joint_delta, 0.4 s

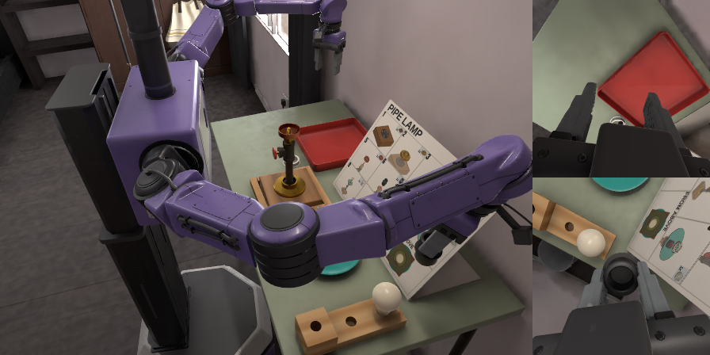R joints 113 52 71 70 -18 -128 -75, 546 -357 982, -19 18 -96, 67 75 0, 38. L joints 135 58 49 86 77 110 -152, 530 390 992, 0 0 -100, 69 -73 0, 59. Torso joints 666. Base. Camera 210 -781 1545, 6 76 -65, 99 -12 -5

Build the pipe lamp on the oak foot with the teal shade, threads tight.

R629545488743663317417490 L501501500501499500500500 B500500500
